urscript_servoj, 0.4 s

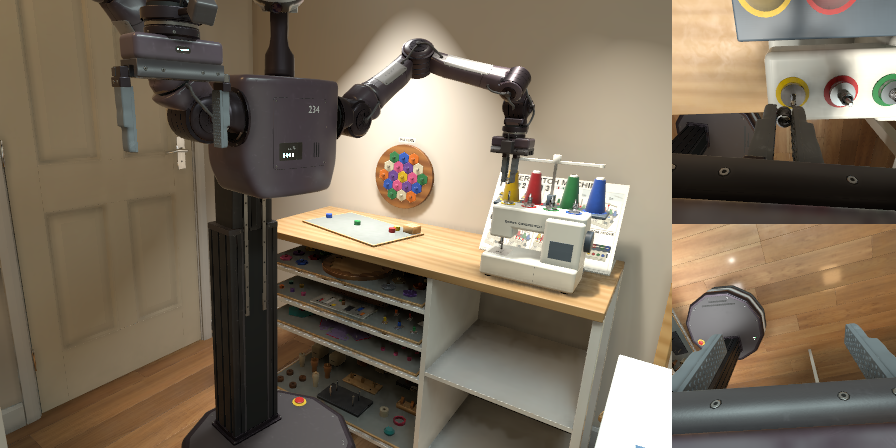R joints -2 143 5 96 -84 53 103, 400 -433 1200, 0 0 -100, 0 -100 0, 110. L joints -5 126 -20 83 -69 39 -3, 362 618 1050, -1 1 -100, 100 3 -1, 13. Torso joints 716. Base. Camera 959 -711 1251, -68 69 -25, 71 71 3
servoj([-0.0328, 2.5025, 0.0908, 1.6777, -1.4614, 0.9274, 1.7950]) # right
rq_move(0) # right
servoj([-0.0914, 2.2073, -0.3421, 1.4529, -1.2061, 0.6730, -0.0445]) # left
rq_move(225) # left
set_torso([0.716])
set_base([0.000, 0.000, 0.0000])

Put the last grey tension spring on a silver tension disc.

servoj([-0.0322, 2.5022, 0.0897, 1.6774, -1.4619, 0.9278, 1.7936]) # right
servoj([-0.1475, 2.1880, -0.3027, 1.4343, -1.1812, 0.6583, -0.0226]) # left
rq_move(231) # left
set_base([0.000, 0.000, -0.0006])
